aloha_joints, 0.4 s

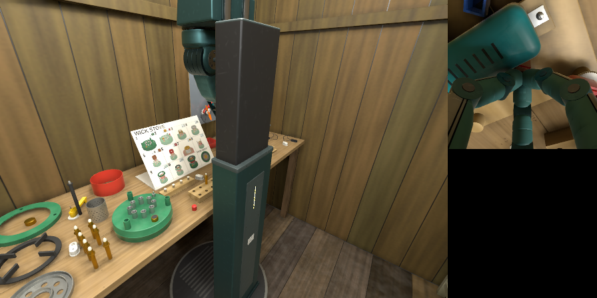R joints 87 28 73 19 -65 150, 140 -514 854, 0 0 -100, -50 86 0, 0, tips 0 -8 153, 7 4 153, -7 4 153. Torso joints 721. Base. Camera -479 551 1352, 58 -71 -40, -77 -64 1
[1.518, 0.486, 1.271, 0.332, -1.135, 2.624, 0.00, 0.000, -0.008, 0.153, 0.007, 0.004, 0.153, -0.007, 0.004, 0.153, 0.721, 0.000, 0.000, 0.000]

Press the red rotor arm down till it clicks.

[1.516, 0.501, 1.168, 0.343, -1.059, 2.596, 0.00, 0.000, 0.002, 0.148, -0.007, -0.003, 0.146, 0.006, -0.004, 0.146, 0.720, 0.000, 0.000, 0.000]
